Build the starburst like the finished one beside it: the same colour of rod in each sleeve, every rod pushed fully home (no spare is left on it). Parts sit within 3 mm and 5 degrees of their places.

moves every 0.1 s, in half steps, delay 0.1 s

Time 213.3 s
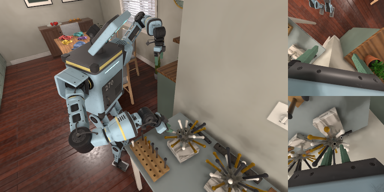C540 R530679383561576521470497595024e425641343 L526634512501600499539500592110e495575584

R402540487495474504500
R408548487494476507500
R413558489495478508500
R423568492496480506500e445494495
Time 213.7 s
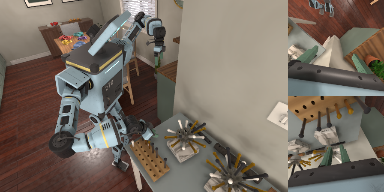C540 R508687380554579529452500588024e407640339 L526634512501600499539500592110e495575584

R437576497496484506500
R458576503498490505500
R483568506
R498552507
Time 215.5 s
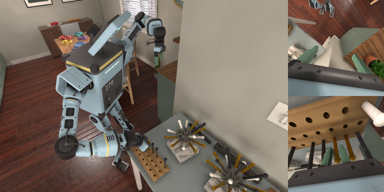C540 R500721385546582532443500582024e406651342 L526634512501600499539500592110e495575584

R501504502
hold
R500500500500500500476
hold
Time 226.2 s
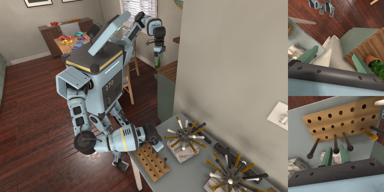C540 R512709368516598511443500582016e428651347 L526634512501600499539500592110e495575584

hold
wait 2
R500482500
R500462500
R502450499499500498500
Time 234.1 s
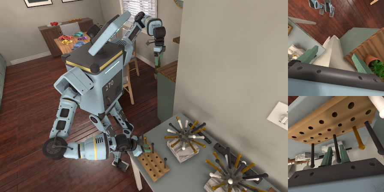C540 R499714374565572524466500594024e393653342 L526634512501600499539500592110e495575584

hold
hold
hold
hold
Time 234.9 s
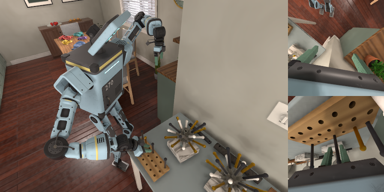C540 R501716375565572524466500594024e394653342 L525634512501600499539500592110e495574584

R528530511
R521524509
R512514504
R506508500
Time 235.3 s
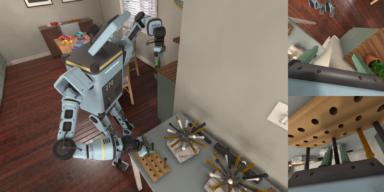C540 R506722377565573523466501594024e400659345 L526634512501600499539500592110e495575584

hold
hold
R500498500500500500476
hold
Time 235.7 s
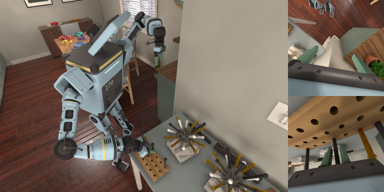C540 R507722377565573523466501594018e401660345 L526634512501600499539500592110e495575584

hold
hold
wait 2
R500482500
R500464500
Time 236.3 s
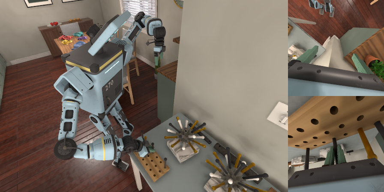C540 R507722377565573523466501594010e401660345 L526634512501600499539500592110e495575584

R501452502
R501450504501500502500
R507438512499498503500
R514426527500498504500
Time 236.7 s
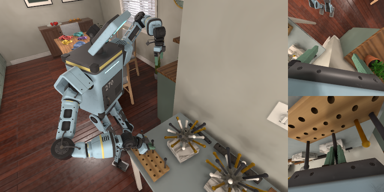C540 R507713377565573523466501594010e400656343 L526634512501600499539500592110e495575584

R526420542498498505500
R534420551498496505500
R540422556496498506500
R545424558494498507500
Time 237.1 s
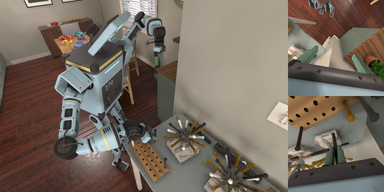C540 R512696385562575523464501593010e407654343 L526634512501600499539500592110e495574584

R549426559494498507500e594484519
R552432555492498507500
R558434553490500508500
R564436551488502507500
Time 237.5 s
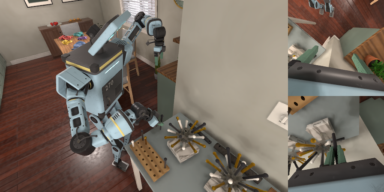C540 R523680398557579520463504593010e427651347 L526635512501600499539500592110e495575584

R570440545486502507500
R576446538484502508500
R585454533477504508500
R591466522476506509500
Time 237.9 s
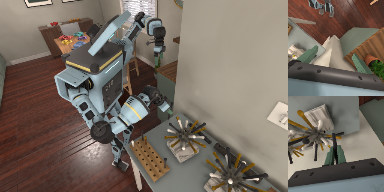C540 R538667407552585511463511592010e450643359 L526634512501600499539500592110e495575584

R591486509474506510500
R589506493471508508500
R580528479472508506500
R563542468474508505500
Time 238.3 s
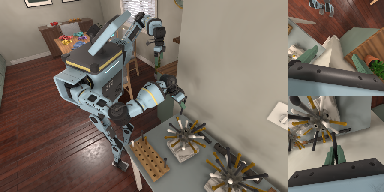C540 R558663410545589491466527590010e468633377 L526634512501600499539500592110e495575584

R542552463478508504500
R523550464482506504500
R507540472490504502500
R499526481496502500500
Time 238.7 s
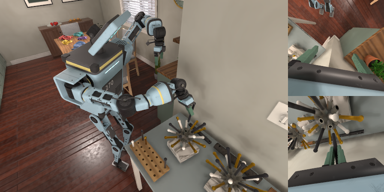C540 R568673403541588474470540587010e474632389 L526635512501600499539500592110e495575584

R497514492498500501500
hold
hold
hold
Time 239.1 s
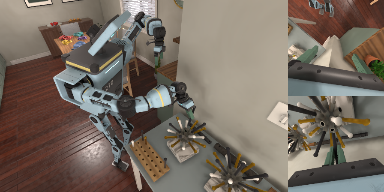C540 R568677401540587472470542586010e474634389 L526634512501600499539500592110e495575584

hold
R496506495
R495512493e497500492
R495514491e498500490
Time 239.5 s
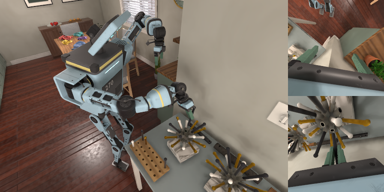C540 R567678400540587472470542586010e474634389 L526634512501600499539500592110e495575584

R495510493
R495512493
R497508492
R495510493
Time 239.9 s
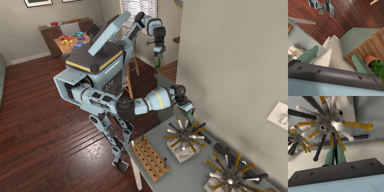C540 R566680399540587472470542586010e473635386 L526634512501600499539500592110e495575584

R496510495
R497508497501502502500
hold
hold
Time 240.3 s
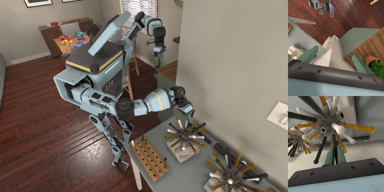C540 R566682397540587471471542586010e472636386 L526634512501600499539500592110e495575584

hold
R497508497
R493514494
R493518492
R495516491
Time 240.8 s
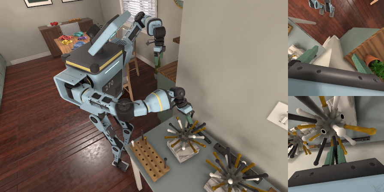C540 R565684396540587471471542586010e471637384 L526634512501600499539500592110e495575584

R496510495
R497506497
hold
hold
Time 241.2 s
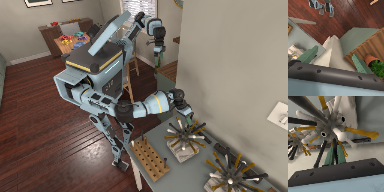C540 R564685396540587471471542586010e471638384 L526634512501600499539500592110e495575584

R499506498501500502513
hold
R499502498
hold
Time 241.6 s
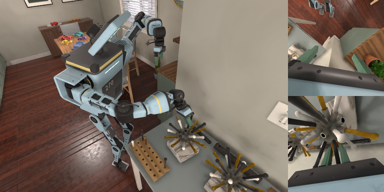C540 R564686395539587471470542586023e471638383 L526635512501600499539500592110e495575584

R498496501
R491482505
R484464510
R477446513502500499500
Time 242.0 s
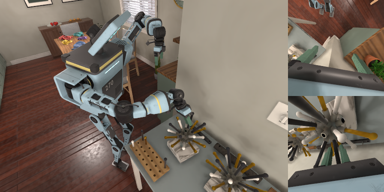C540 R563684396539587471470542586023e471638383 L526634512501600499539500592110e495575584

R469438509504500500500
R462436490511502502500
R457438469518502504503
R446440452525502504500e454480432
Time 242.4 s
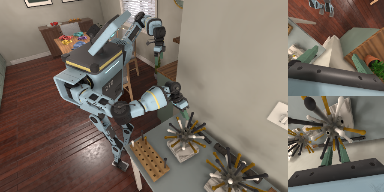C540 R557671397539588475471538588023e468634376 L526634512501600499539500592110e495575584

R438450442529502504500e443486427
R432468436529500504500
R430488432529500504500
R431514429525498504500
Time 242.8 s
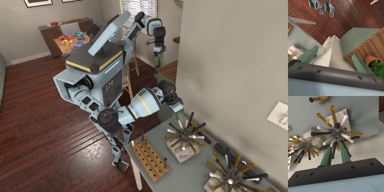C540 R542660383536593495471516594026e451632357 L526634512501600499539500592110e495575584

R435536428520496501500
R443554432513496501500
R450564433509496501500
R458572437506496500500
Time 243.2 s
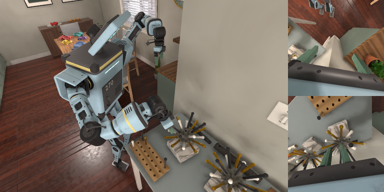C540 R529667369535593508469504595026e439638349 L526634512501600499539500592110e495575584

R463578439504498500500e444524480
R471584445503498501500e455524487
R480584452502498499500e468526495
R489578466
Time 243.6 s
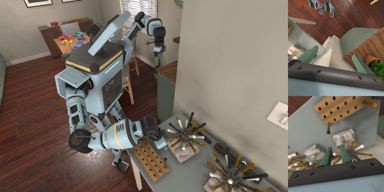C540 R521684356535593512466501594026e426644345 L526634512501600499539500592110e495575584

R498562477
R503548490
R505528496
R504512499
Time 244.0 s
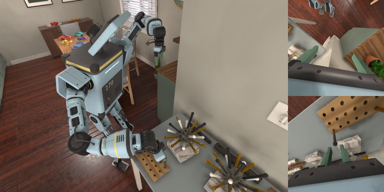C540 R520698351535593513466500594026e424649345 L526634512501600499539500592110e495575584

hold
hold
hold
hold
R505514502
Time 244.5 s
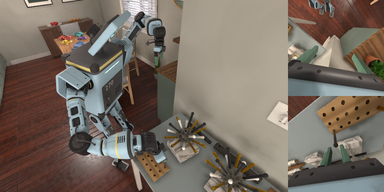C540 R520700351535593512466500594026e424650346 L526634512501600499539500592110e495575584

R510530503
R511538502
R513534501
R510526505
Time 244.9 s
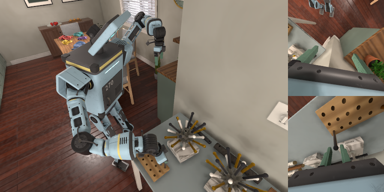C540 R522705351535593513466500594026e426652347 L526635512501600499539500592110e495575584

R506516504
R503508501
hold
hold
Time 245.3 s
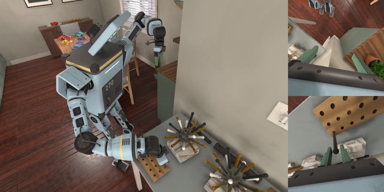C540 R523709352535593512466500594026e428654349 L526634512501600499539500592110e495575584

R500500500500500500473
hold
hold
hold
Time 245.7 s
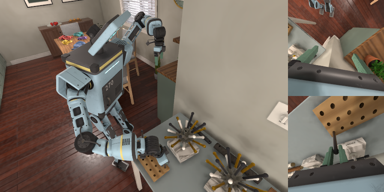C540 R523709352535593512466500594016e428654349 L526634512501600499539500592110e495575584

hold
hold
R500482500
R500462500
R500450500
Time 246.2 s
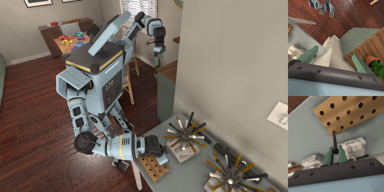C540 R524705352535593512466500594016e428652348 L526634512501600499539500592110e495575584

R500446500
R500432500
R501418502e505462490
R502404506501498502500e509456490
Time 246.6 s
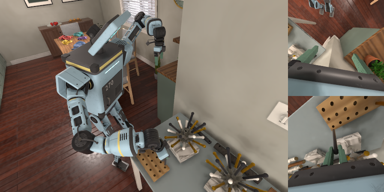C540 R523693352535593512466500594016e428649347 L526634512501600499539500592110e495575584

R502398512e517458494
R506396521503500503500e523460500
R512394527e530456506
R520402537503498503500
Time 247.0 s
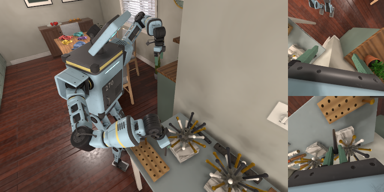C540 R525670355534593514466498594016e431639345 L526634512501600499539500592110e495575584

R526412548
R539424560501500502500
R553438568
R567460571
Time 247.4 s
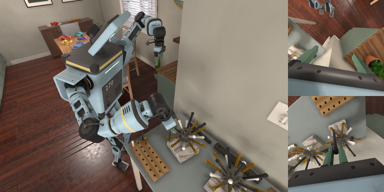C540 R532652366532593515465497594016e442631350 L526634512501600499539500592110e495575584

R574478569499502498500
R580496562496504495500
R580510549
R566526535497502497500
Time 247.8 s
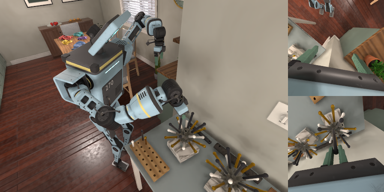C540 R548648381534593513467499594016e457625362 L526634512501600499539500592110e495575584

R548536521
R527534509
R510524503499500498500
R502512499
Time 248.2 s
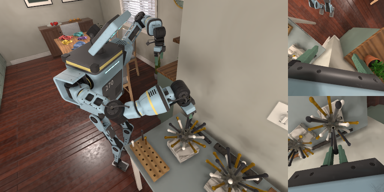C540 R557655385535593512467500595016e465626372 L526635512501600499539500592110e495575584

hold
hold
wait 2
R499508498
R499514498
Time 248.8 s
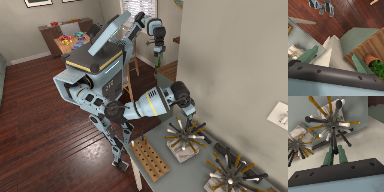C540 R557656385535593512467500595016e465627372 L526634512501600499539500592110e495575584

R500516500
R500514500e499500496
R500514500
R500512500
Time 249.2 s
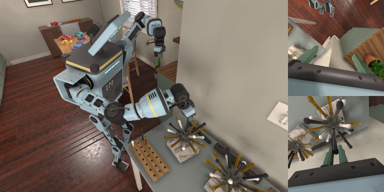C540 R557659385535593512467500595016e465628371 L526634512501600499539500592110e495575584

R500514500
R500512500
hold
R500502500
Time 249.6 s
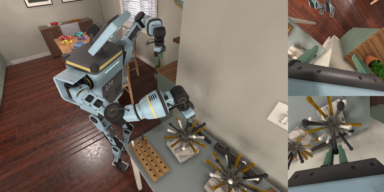C540 R557662385535593512467500595016e464630371 L526635512501600499539500592110e495575584

hold
hold
R500508500
R500518500
R500520500
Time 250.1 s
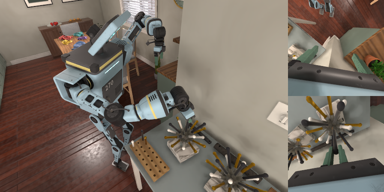C540 R557663385535593512467500595016e464630371 L526634512501600499539500592110e495575584

R500518500
R500512500
R500506500
hold
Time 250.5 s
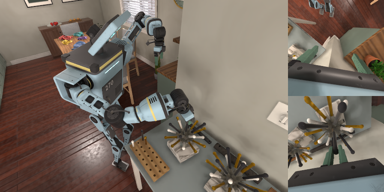C540 R557667385535593512467500595016e464632370 L526634512501600499539500592110e495575584

hold
R500506500501500502511
hold
R500504500
hold
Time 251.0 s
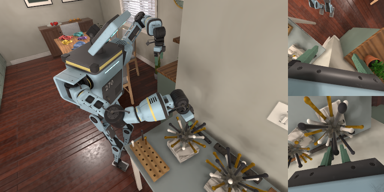C540 R557668385534593512467500595027e464632371 L526635512501600499539500592110e495575584

R496488500
R490472495
R483458494
R472452493
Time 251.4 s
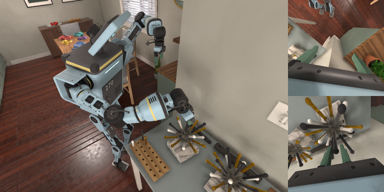C540 R556665384535593512467500594027e463631370 L526634512501600499539500592110e495575584

R459464494
R444484493499498498500
R430506496501494497500
R416518497500488496500e426528438
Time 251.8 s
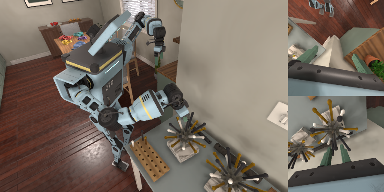C540 R548657383535593512467501594027e457631362 L526634512501600499539500592110e495575584

R409532497502484493500e415532437
R408542500502482493500
R412554505502480495500
R419560506502478495500
